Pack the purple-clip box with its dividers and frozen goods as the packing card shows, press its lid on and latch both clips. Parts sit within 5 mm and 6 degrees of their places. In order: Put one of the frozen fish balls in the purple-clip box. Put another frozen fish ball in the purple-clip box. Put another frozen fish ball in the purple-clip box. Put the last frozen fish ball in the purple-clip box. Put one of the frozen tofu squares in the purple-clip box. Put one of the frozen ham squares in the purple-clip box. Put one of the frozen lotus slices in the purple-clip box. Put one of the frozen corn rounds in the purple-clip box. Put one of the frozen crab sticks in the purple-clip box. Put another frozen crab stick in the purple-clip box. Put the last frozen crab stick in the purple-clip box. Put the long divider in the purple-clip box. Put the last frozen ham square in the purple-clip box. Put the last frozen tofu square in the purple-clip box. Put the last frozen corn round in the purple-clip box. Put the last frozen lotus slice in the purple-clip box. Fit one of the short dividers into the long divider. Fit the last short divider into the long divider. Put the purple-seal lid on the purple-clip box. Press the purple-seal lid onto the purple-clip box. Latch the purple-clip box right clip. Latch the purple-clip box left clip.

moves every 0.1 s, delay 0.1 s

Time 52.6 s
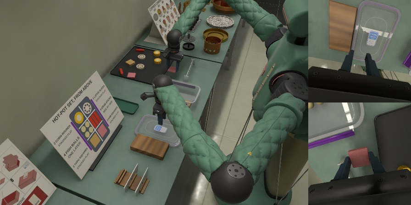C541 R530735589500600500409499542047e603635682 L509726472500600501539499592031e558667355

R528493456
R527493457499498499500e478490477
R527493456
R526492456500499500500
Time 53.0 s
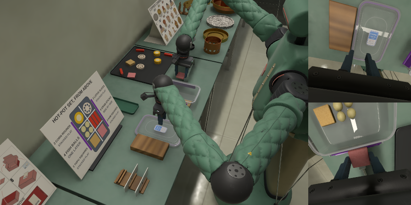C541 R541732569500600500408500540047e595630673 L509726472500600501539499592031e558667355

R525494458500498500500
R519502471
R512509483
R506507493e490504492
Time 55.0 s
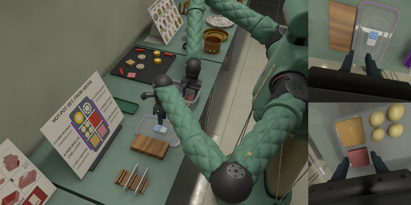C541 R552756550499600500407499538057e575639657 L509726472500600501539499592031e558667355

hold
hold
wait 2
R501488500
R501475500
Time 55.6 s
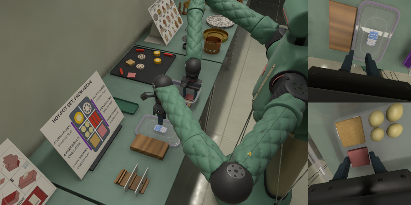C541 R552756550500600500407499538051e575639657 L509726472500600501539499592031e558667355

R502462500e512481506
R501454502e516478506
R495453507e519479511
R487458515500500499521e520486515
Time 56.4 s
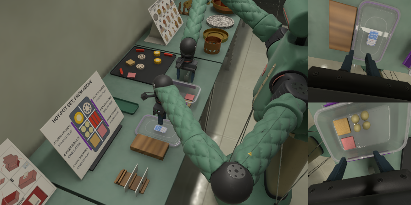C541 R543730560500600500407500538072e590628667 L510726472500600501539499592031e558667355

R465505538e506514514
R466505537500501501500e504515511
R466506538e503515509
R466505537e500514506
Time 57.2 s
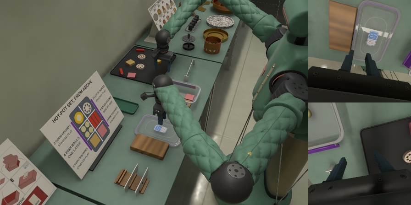C541 R511736593500600500408500539072e596638678 L509726472500600501539499592031e558667355

R466505537e492514499
R466505538e490514497
R466505537
R466505537
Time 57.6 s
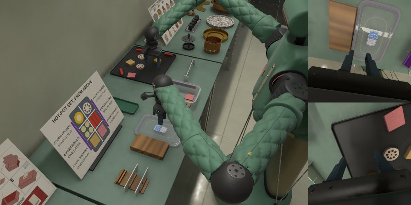C541 R495739610500600500408500539072e595643679 L509726472500600501539499592031e558667355

R466505537
R468506535
R477510526e483514490
R487513514
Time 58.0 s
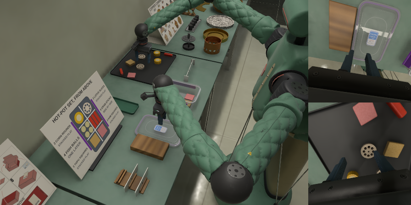C541 R480742626500600500408501539072e591649678 L509726472500600501539499592031e558667355

R495508506
R500502502
hold
hold
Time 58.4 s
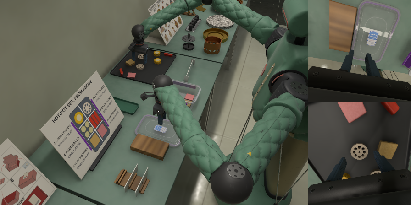C541 R477746630500600500408500539072e589651677 L509726472500600501539499592031e559667355

R501507501
R501515501
R501517500
R501515500
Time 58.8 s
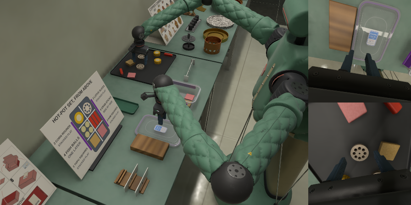C541 R477749630500600500408500539072e588653677 L509726472500600501539499592031e558667355

R502512500
R502510500
R502506500
hold
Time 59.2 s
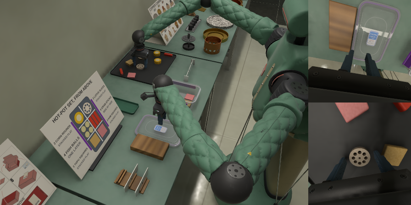C541 R477755630500600500408500539072e587656676 L509726472500600501539499592031e558667355

R501499501
R501498501500500500472
hold
hold
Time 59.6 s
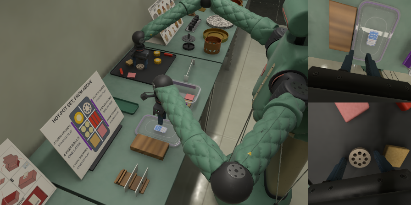C541 R477756630500600500408500539065e587657676 L509726472500600501539499592031e558667355

hold
hold
hold
hold
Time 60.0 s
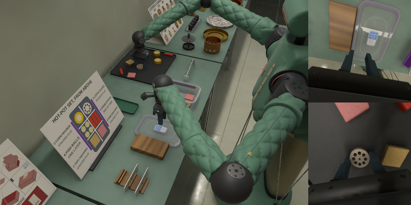C541 R477756630500600500408500539048e587657676 L509726472500600501539499592031e558667355

hold
hold
R501491501
R501481500
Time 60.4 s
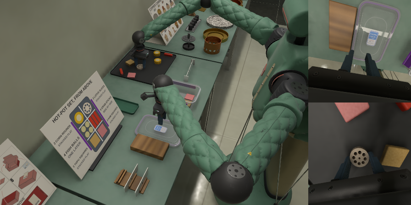C541 R477756630500600500408500539046e587657676 L509726472500600501539499592031e558667355

R503468497e499488496
R507462493e501483496
R514465482
R523475470
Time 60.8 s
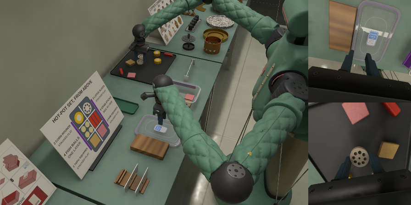C541 R478743627500600500408500539046e589650677 L509726472500600501539499592031e559667355

R527484462
R528490461
R529493459e494492492
R529493459e493492491
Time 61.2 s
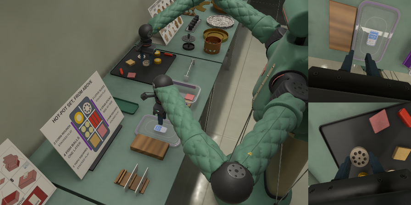C541 R490737610500600500408499539046e592644677 L509726472500600501539499592031e558667355

R529492459e492493490
R530492459e491493489
R529492459e490493488
R530493458e488495487
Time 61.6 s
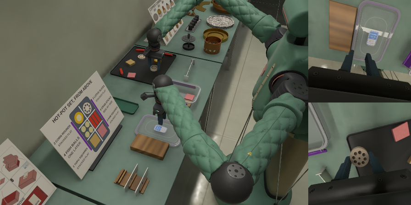C541 R502734592499600500408499539046e591638674 L509726472500600501539499592031e558667355

R529493460500499500500e488494486
R528493460e487492484
R529493459e486493483
R528494462e486495483
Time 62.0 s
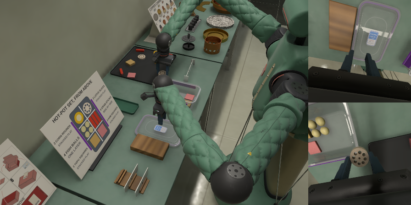C541 R514731573499600501407499538046e588633668 L509726472500600501539499592031e558667355

R521501471e486500485
R513509484e488504490
R506507494
hold
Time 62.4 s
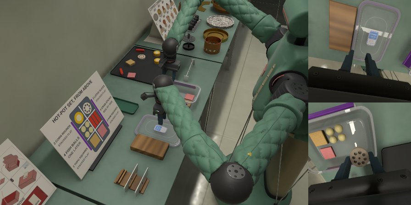C541 R522733562499600501407499538046e583631663 L509726472500600501539499592031e558667355

R501499501
hold
R502500500
R502509501
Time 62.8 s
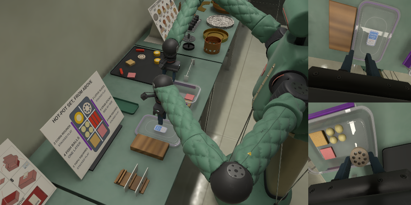C541 R522733562500600501407499538046e583631662 L509726472500600501539499592031e558667355

R502520502
R502530502
R502534502e487521496
R502530501499500500500e488519495
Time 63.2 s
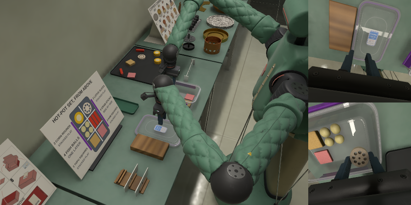C541 R522744563500600500407500538046e581636662 L509726472500600501539499592031e558667355

R501524500
R501520500
R501515501
R501507501
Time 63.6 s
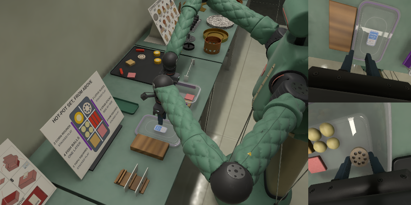C541 R522755562500600500407500538046e577642662 L509726472500600501539499592031e558667355

R501501501500500500509
hold
hold
hold
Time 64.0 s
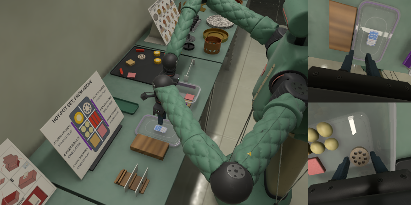C541 R522756563500600500407500538055e577643661 L509726472500600501539499592031e558667355

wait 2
R501488501
R501476501
R502464500e506484500
R502455501e509479500
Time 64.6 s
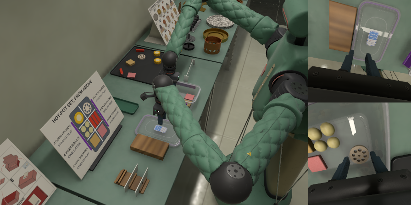C541 R522751563500600500407500538055e578641662 L509726472500600501539499592031e558667355

R500452507e513481505
R498457516500500500513e516487510
R495474532e519497517
R492492544e520507523
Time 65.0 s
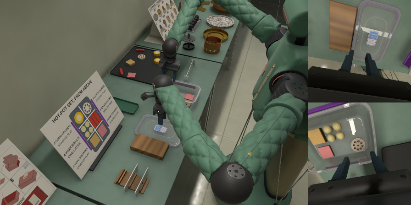C541 R521732566500600500407500538060e586631665 L510726472500600501539499592031e558667355

R491502549e518513523
R491505551e518514522
R492506550e517514520
R491505550e516514518
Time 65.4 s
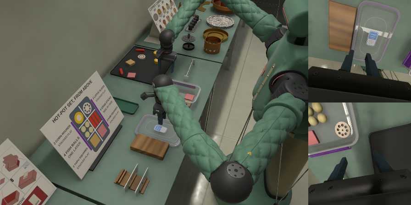C541 R518732586500600499407500538068e596635677 L509726472500600501539499592031e558667355

R491505549e515514517
R491506550501501500500e514514515
R491506549e513512513
R492507549e512513512
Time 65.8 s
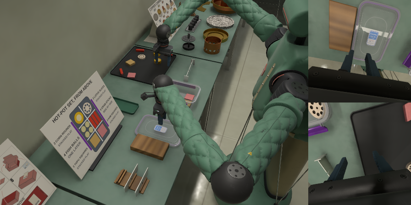C541 R513735608500600500408500538068e606639685 L509726472500600501539499592031e558667355

R492506549e512513512
R491506550e509515510
R491506549e507513508
R492507547e506512507
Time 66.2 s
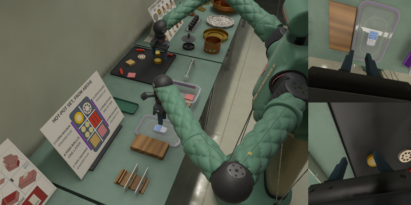C541 R509738629500600500408500538068e613644691 L509726472500600501539499592031e558667355

R494510534e500511503
R497514519e495511500
R500509507e493507498
hold
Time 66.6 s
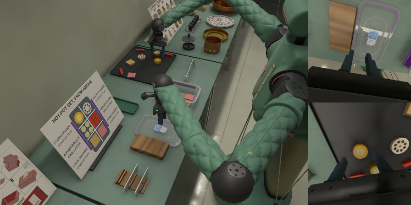C541 R506743645500600500408500539068e616649694 L510726472500600501539499592031e558668355

R501498500
hold
R501500500
R501507500
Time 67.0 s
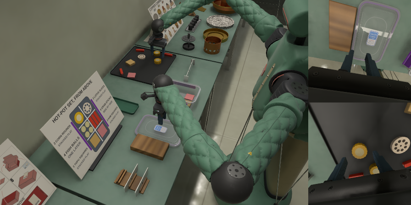C541 R506744645500600500408500539068e617649694 L510725472500600501539499592031e558668355

R501514500
R501516500
R501514500
R501512500
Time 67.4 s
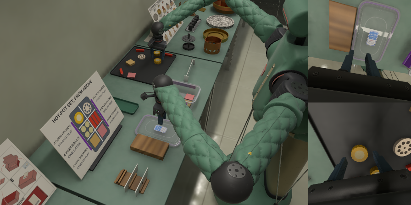C541 R506749645500600500408500539068e615651694 L509726472500600501539499592031e558668355

R501509500
R501505500
hold
hold
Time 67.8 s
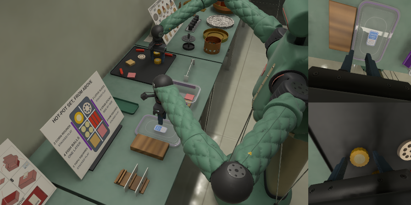C541 R506754645500600500408500539068e614653694 L509726472500600501539499592031e558668355

R501499500499500500475
hold
hold
hold
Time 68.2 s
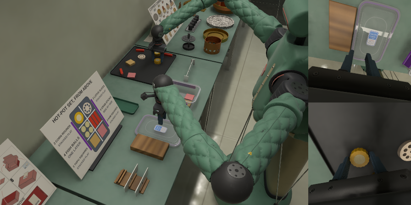C541 R506754645500600499408500539048e614654694 L509726472500600501539499592031e558668355

R502497501
R502490501
R501480499500500500494e496492496
R501468495e497486495
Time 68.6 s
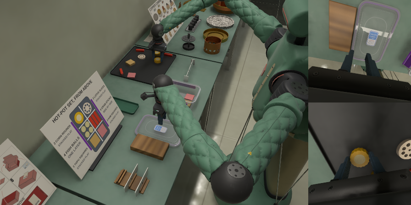C541 R506752645500600499408500539048e615653695 L509726472500600501539499592031e558668355

R502460489
R504466474
R505478459
R506487450e477489484
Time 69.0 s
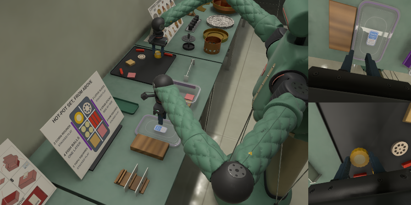C541 R507738637500600500408500539048e616646693 L510725472500600501539499592031e558667355

R506491448500500500500e474489482
R506493449e473492481
R507494448e473492480
R507494448
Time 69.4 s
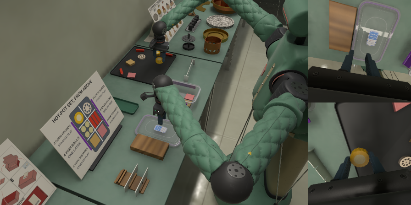C541 R509734614500600500408500539048e607641687 L509726472500600501539499592031e558667355

R507493448
R506493450e472494476
R507494448e471491473
R507493449
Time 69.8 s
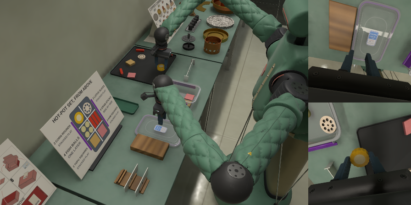C541 R511732591500600500408500539048e597636678 L509726472500600501539499592031e558667355

R507493448
R507493450
R507493449500499500500e470495466
R506493449e471493464
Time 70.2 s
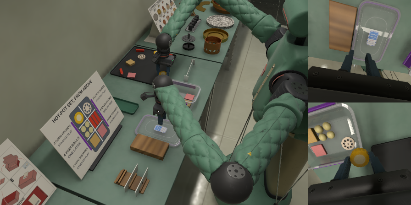C541 R514730568500600500408500538048e586632666 L509726472500600501539499592031e558667355

R506495451e473496465
R505502463e477504473
R504508479e483508483
R502507492e490508492
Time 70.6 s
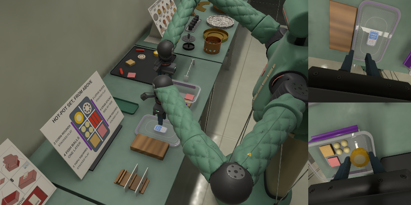C541 R515730549500600501407500538048e575629652 L509726472500600501539499592031e558667355

Re494506496
hold
R502498500
hold
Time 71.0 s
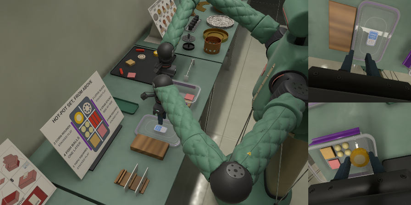C541 R515731548500600500407500538048e574630651 L509725472500600501539499592031e558667355

hold
R501509501
R501521500
R501530500
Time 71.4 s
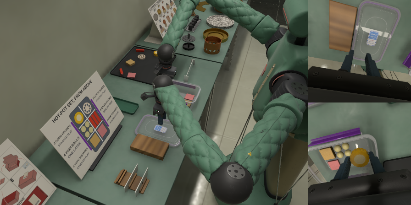C541 R516735548500600500407500538048e573631650 L510726472500600501539499592031e558667355

R501533500e487520494
R501530501e489518494
R502524500e490517495
R502518500e492515497
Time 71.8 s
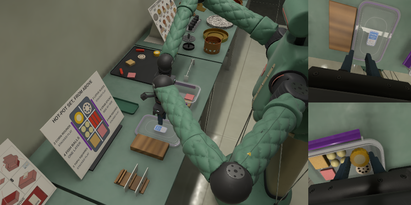C541 R515749548501600500407500538048e569638649 L509726472500600501539499592031e558667355

R501514500e493512497
R501509501
R501502501500500501510
R501498501500500501503
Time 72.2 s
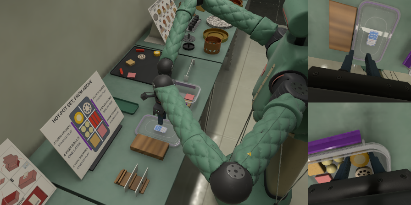C541 R515754547500600500407500538048e567641648 L509726472500600501539499592031e558667355

hold
hold
hold
hold
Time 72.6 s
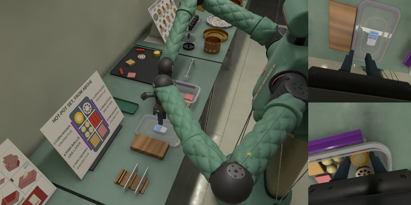C541 R515754548500600500407499538051e567641648 L509726472500600501539499592031e558667355

R502499500
hold
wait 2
R501487501
R501474501
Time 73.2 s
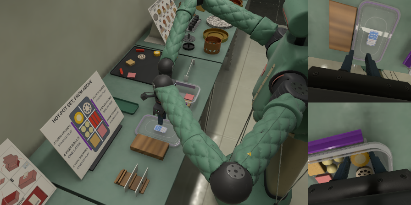C541 R516754547500600500407499538051e567641648 L509726472500600501539499592031e558667355

R501461501
R500453503e509482502
R497455514500499500500e513485509
R493464527499498500529e517491518
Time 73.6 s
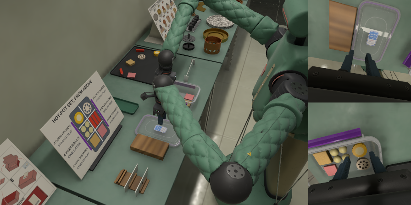C541 R515739548499600500407499538051e572633650 L509726472500600501539499592031e558667355

R488481541499498499500
R485495549500498500500
R485503551500497500500
R485503551500497500500e514513522
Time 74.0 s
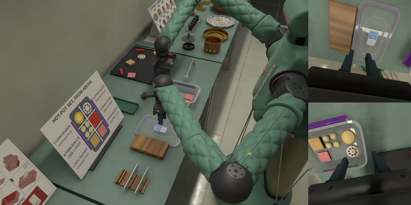C541 R510730564500600500406500535073e581632661 L509726472500600501539499592031e558667355

R485504551501497500500
R485503551501497500500
R486503551500497500500
R485504552500497501500e511513515
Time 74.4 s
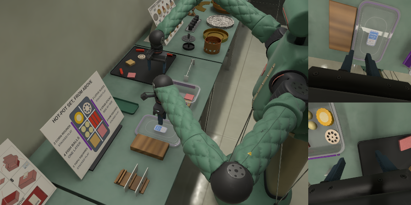C541 R503732586500600500405500530080e589637671 L509726472500600501539499592031e558667355

R485504550501497501500
R485503550501497500500
R485503551500497500500
R485503551500497500500e505514509
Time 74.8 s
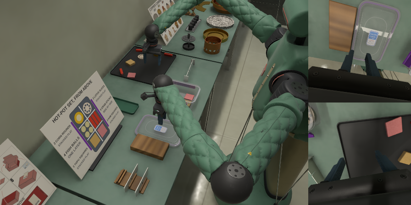C541 R496734609500600500403500526080e596642679 L509726472500600501539499592031e558667355

R485503551500497500500e503512506
R486503550500497501500e502511505
R485504552501497501500
R485503552501497500500
